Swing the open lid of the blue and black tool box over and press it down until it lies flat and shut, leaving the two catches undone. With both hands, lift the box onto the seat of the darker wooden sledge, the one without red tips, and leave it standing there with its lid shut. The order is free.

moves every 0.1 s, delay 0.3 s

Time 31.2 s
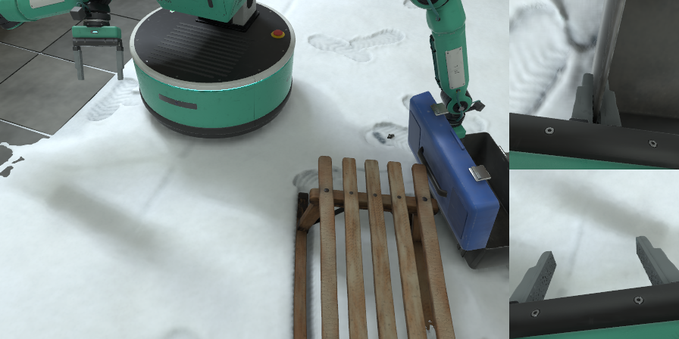C548 R401671479499582442400497497090e321656546 L658749488518598497511495401004e606612496

hold
L500498500e504501507
Le504500508
L500498500
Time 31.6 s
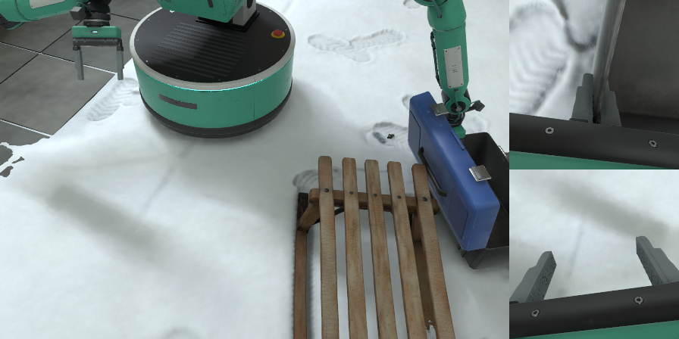C548 R401671479499582442400497497090e321656546 L658749488518598497511495401004e607612499

Le503500507
L500498501
hold
Le503501505
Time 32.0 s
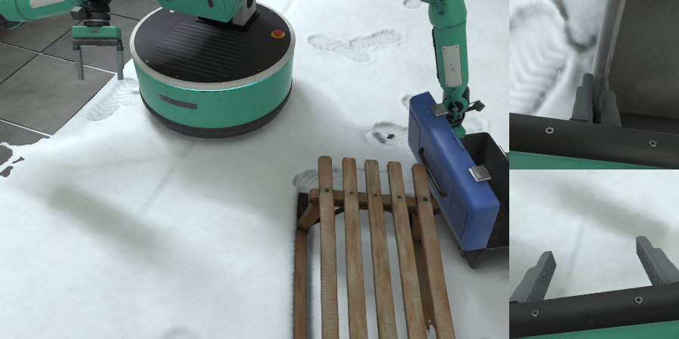C548 R401671479499582442400497497090e321656546 L658749488518598497511495401004e609611501

hold
Le503500507
hold
Le503500508
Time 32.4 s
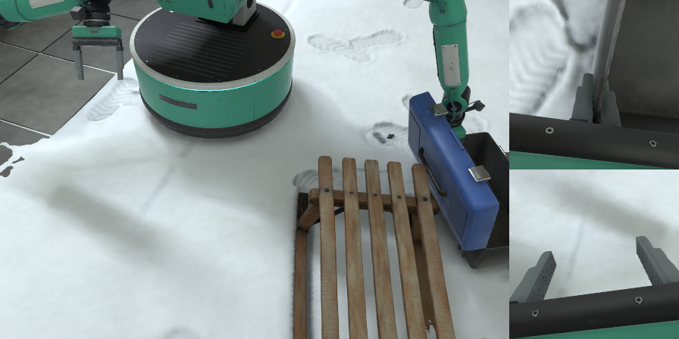C548 R401671479499582442400497497090e321656546 L658749488518598497511495401004e610611503

hold
hold
L503498505500502500500e503501507
L507498509500503500500
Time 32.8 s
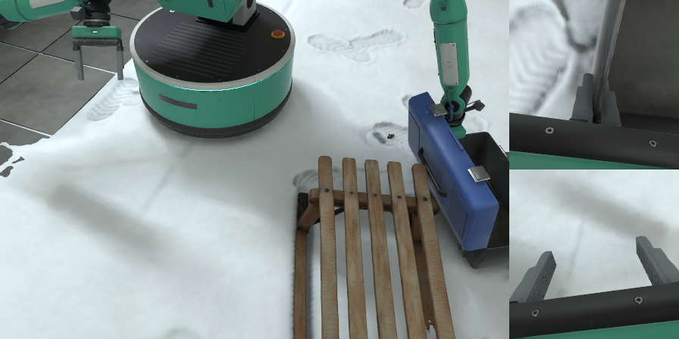C548 R401671479499582442400497497090e321656546 L658749488518598497512495401004e611611506

L511499515500505500500
L513499519499505500500
L514500521499505499500
L513500521499504499500
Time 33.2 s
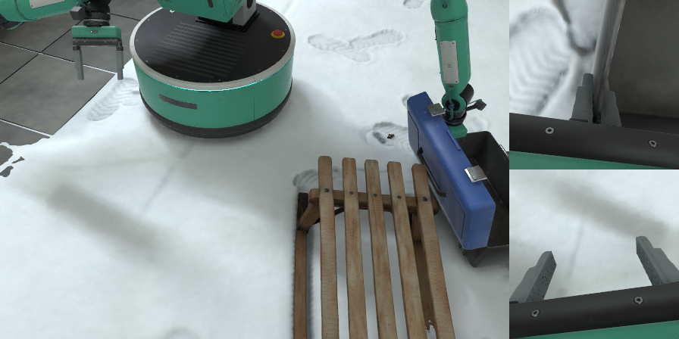C548 R401671479499582442400497497090e321656546 L659749490517599498510496401004e612612508

L512500522498503499500
L511500522498502500500
L507499523
L504499524
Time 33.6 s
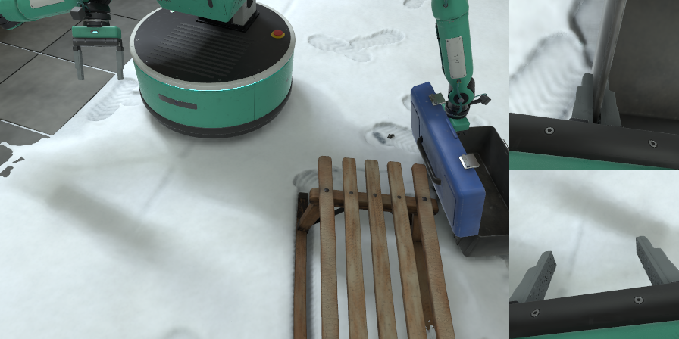C548 R401671479499582442400497497090e321656546 L665749499517598497502497400004e613613511

L498499527498497500500
L491498529498495501500e504494514
L482498530498492501500e503488516
L474497529498489501500
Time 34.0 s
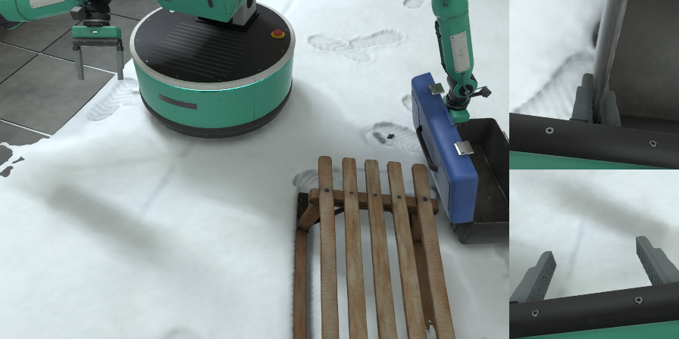C548 R401671479499582442400497497090e321656546 L668749509518598497501497400004e614613515

L467497523498487501500
L463497519498488501500
L461497514498487501500
L459498509497487501500
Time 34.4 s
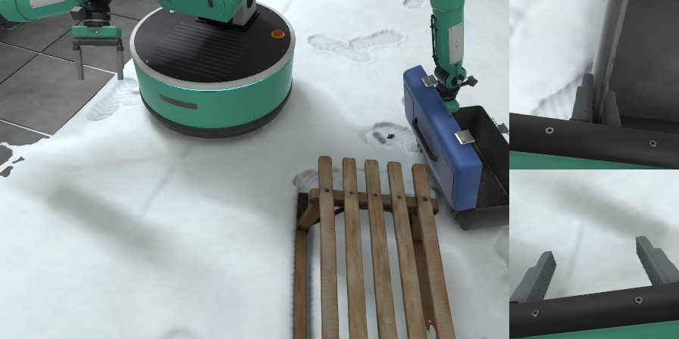C548 R401671479499582442400497497090e321656546 L660750521518598500515497401004e615609520

L457499504497488501500
L458498501497489500500
L459497499497489500500
L459497497496489500500
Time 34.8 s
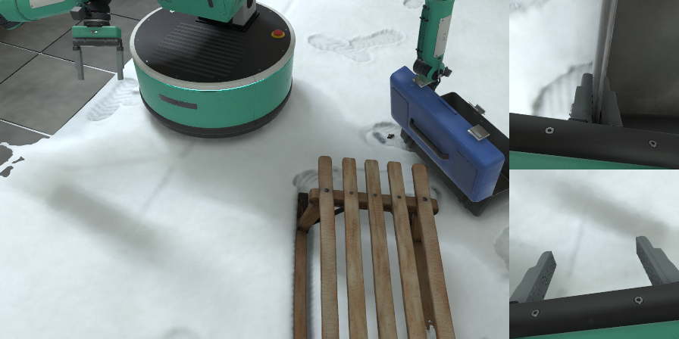C548 R401671479499582442400497497090e321656546 L644750529518598505538498407007e615604525

L459497496496489499500
L459497495497490499500
L460496495498490498500e503505531
L460496496498489499500
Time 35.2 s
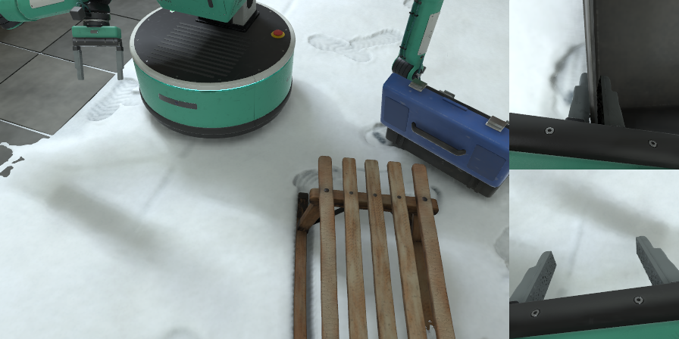C548 R401671479499582442400497497090e321656546 L626750531515598508557498418009e616603533

L459497495497490500500
L458497496497491501500e501509508
L459498496497490501500e501506493
L460497497497489501500e500505482
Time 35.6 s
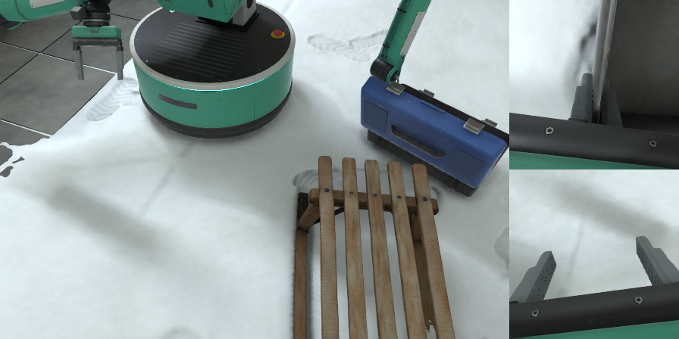C548 R401671479499582442400497497090e321656546 L609750529516598511571496429004e617606540

L461497497497489500500e499507476
L460497497497491500500e498509473
R499500501 L460497497498492500500e496512469
L460497497498493500500e494514467
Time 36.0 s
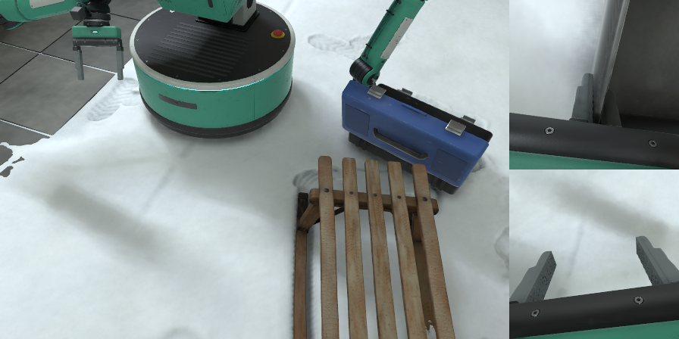C548 R401671479499582442400497497090e321656546 L592750528514598513580496440004e617610531

L459496498498493500500e491516465
L459496499498494500500e490517464
L460496499498495500500
L463497499497495500500
